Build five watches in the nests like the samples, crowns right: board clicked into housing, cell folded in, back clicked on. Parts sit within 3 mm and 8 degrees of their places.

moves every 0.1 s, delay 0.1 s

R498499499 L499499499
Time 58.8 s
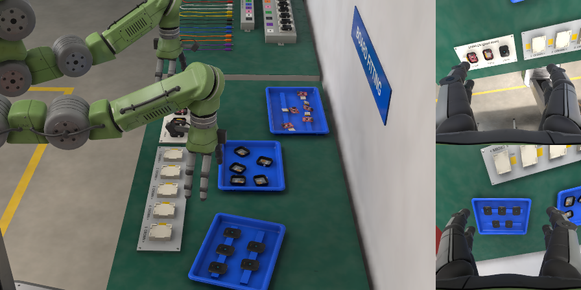C533 R485715545500600500524500597126t518426647i518574647m482574647r482426647e411672536 L457715666500600500476500403126t518574647i518426647m482426647r482574647e391680637

B503503501
B511510505
B521519511
B530528516
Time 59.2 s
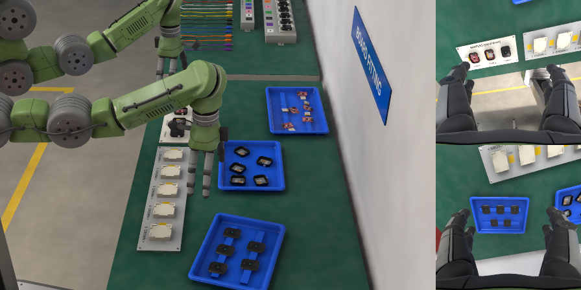C533 R488714548501600500523500597126t518426647i518574647m482574647r482426647e413671538 L458714668500600500477500403126t518574647i518426647m482426647r482574647e393680639

B537535519
L503503504 B541540521
B543542522
B542541522
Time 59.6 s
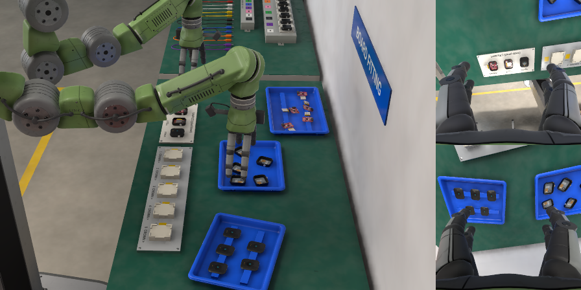C533 R511715570500600500518500598126t518426647i518574647m482574647r482426647e434671553 L475715688499600500483500402126t518574647i518426647m482426647r482574647e408680653

B538537520
B532531517
B525523513
B516514508
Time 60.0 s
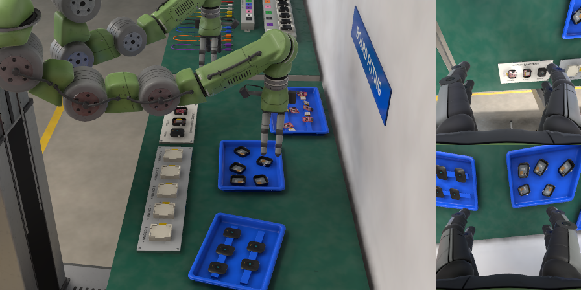C533 R531715592500600500512500599126t518426647i518574647m482574647r482426647e455672572 L487715709500600499488499401126t518574647i518426647m482426647r482574647e423679669

hold
hold
hold
hold
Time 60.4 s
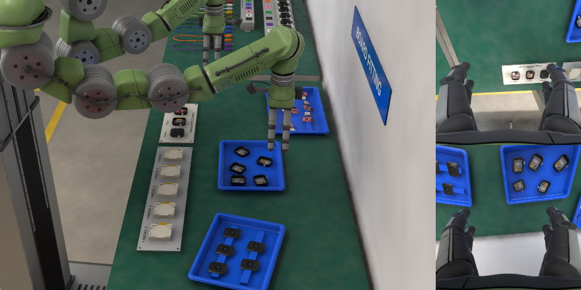C533 R533715595500600500511500599126t518426647i518574647m482574647r482426647e460672576 L488715711500600500489500401126t518574647i518426647m482426647r482574647e426679673

hold
hold
hold
hold
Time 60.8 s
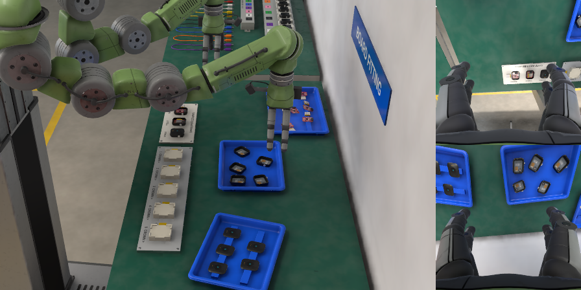C533 R533715595500600500511500599126t518426647i518574647m482574647r482426647e460671576 L489715711499600500489499401126t518574647i518426647m482426647r482574647e427680673

hold
hold
hold
hold
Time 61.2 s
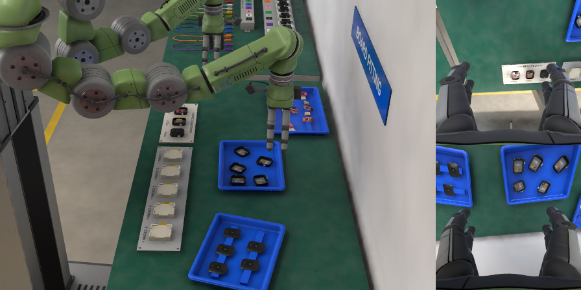C533 R533715595500600500511500599126t518426647i518574647m482574647r482426647e460672576 L488715711500600500489500401126t518574647i518426647m482426647r482574647e427679673

hold
hold
hold
hold
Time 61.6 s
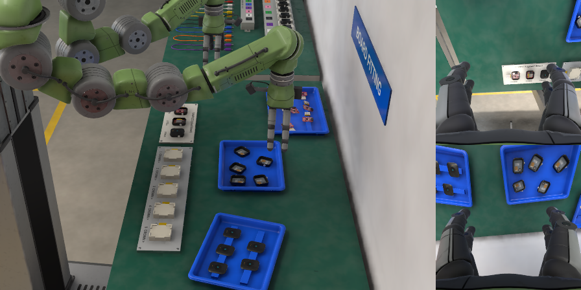C533 R533715595500600500511500599126t518426647i518574647m482574647r482426647e460671576 L488715711500600500489500401126t518574647i518426647m482426647r482574647e427680673

hold
hold
hold
R497499493500501500500 L501501494500502500500t500497500i500504500m500504500r500496500
R495498485500503500500 L503504486500504500500t500491500i500509500m500509500r500491500
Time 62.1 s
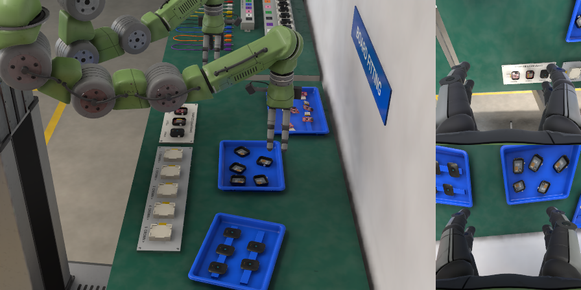C533 R533715595500600500511500599126t518426647i518574647m482574647r482426647e460671576 L488715711500600500489500401126t518574647i518426647m482426647r482574647e427680673

R492496474500505500500 L505508476500507500500t500488500i500512500m500512500r500488500
R489495464500507500500 L507512468500511500500t500490500i500511500m500511500r500489500
R487495455500509500500 L509515459500514500500t500493500i500511500m500511500r500489500
R486494449500510500500 L511518454500515499500t500494500i500511500m500511500r500489500
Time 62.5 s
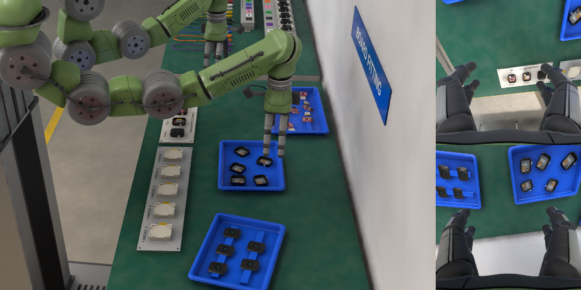C533 R531713585500600500518500598126t518426647i518574647m482574647r482426647e458674570 L491719702499600500478500402107t518562647i518438647m482438647r482562647e427683670

R486494447500511500500 L512519452500516499500t500495500i500511500m500511500r500489500
R485494447500511501500 L513519452500516500500t500494500i500511500m500511500r500489500
R485494447500511501500 L513520452500516500500t500493499i500511495m500511495r500489495
R486494447500511501500 L512520452499516499500t500492500i500511491m500511491r500489491
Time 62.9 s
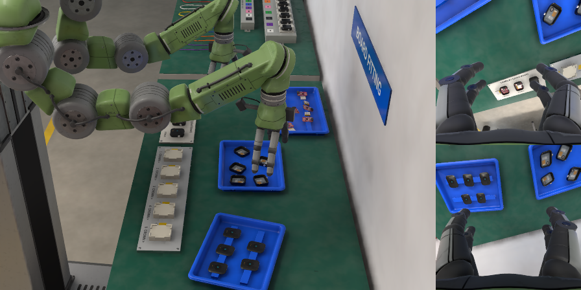C533 R525711562500600501534499594126t518426647i518574647m482574647r482426647e453676559 L497727681499600501456500410087t518555647i518451647m482451647r482549647e427691663

R486494447499511501500 L512519451499516499500t500491500i500512486m500512486r500488486e507512486
R485493447499511500500 L512519452499516500500t500491496i500505493m500505493r500495493
R485493447500511500500 L513519452499516499500t500491492i500504494m500504494r500496494
R486494448500511501500 L513519453500516499500t500491489
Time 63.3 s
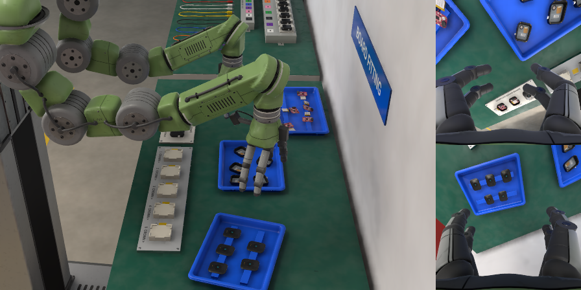C533 R520708539500600500549500587126t518426647i518574647m482574647r482426647e448674548 L503736660499600500435500424061t518544646i518466635m482466635r482534635e430696656

R486494448499511500500 L512517457500515499500t500495493
R486494448499511500500 L510515462499513499500t500497495i500500499m500500499r500500499
R487494452500510500500 L508512469499510499500t500497496
R488494458500509500500 L506509476499508499500t500496501i500507498m500507498r500493498
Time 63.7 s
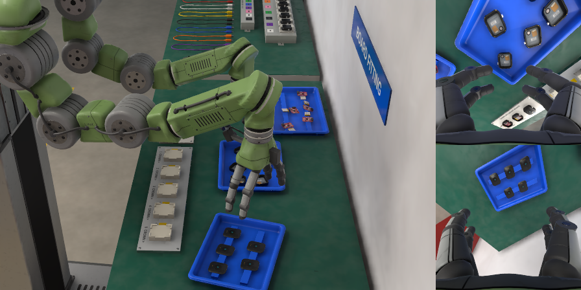C533 R514706515500600500563500577126t518426647i518574647m482574647r482426647e445672537 L509745641499600501420500441051t518535636i518467632m482467632r482533632e435700650

R490495466499507500500 L504506485499506500500t500501501i500499500m500499500r500501500
R492495474499506500500 L502503492t500499499i500501499m500501499r500499499
R494496483499504500500 L501501497500501499500t500500497i500497501m500497501r500503501
R496498491499502500500 L499500500
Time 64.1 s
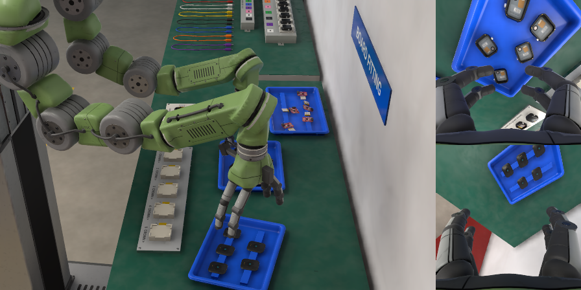C533 R511704499500600501572499570126t518426647i518574647m482574647r482426647e445670529 L512748633499600500415500448048t518534635i518469632m482469632r482531632e438701647

R497498497
Li500499500m500499500r500501500
Re497481502
R499499501
